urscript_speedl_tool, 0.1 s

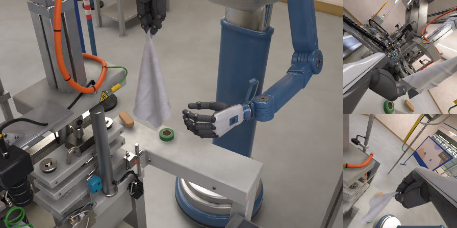R -67 600 1199, -3 100 3, -80 -4 59, 0, tips 24 64 174, 29 81 178, 6 69 177, -18 70 173, -39 73 155. L 64 903 1136, -90 9 42, 42 -1 91, 29, tips 22 -41 176, 30 -91 178, 5 -92 178, -18 -92 173, -39 -94 155. Camera 1087, 0 63 78, 100 1 0

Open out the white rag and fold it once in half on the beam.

speedl(in_tool([0.000, 0.000, 0.000, 0.00, 0.00, 0.00]), a=5) # right
rq_move(255) # right
set_thumb([0.000, 0.000, 0.000]) # right
set_index([0.000, 0.000, 0.000]) # right
set_middle([0.000, 0.000, 0.000]) # right
set_ring([0.000, 0.000, 0.000]) # right
set_little([0.000, 0.000, 0.000]) # right
speedl(in_tool([0.000, 0.000, 0.000, 0.00, 0.00, 0.00]), a=5) # left
rq_move(202) # left
set_thumb([0.000, 0.000, 0.000]) # left
set_index([0.000, 0.000, 0.000]) # left
set_middle([0.000, 0.000, 0.000]) # left
set_ring([0.000, 0.000, 0.000]) # left
set_little([0.000, 0.000, 0.000]) # left
